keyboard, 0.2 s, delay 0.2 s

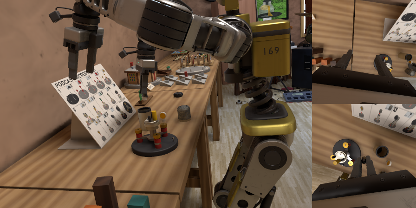R -82 250 1068, -20 98 -5, -28 -1 96, 14. L -221 109 787, -31 94 13, 39 0 92, 67. Base. Camera 1256, -4 28 96, 99 13 0

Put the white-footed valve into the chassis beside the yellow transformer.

R> d4 f1 s41 q4 x14
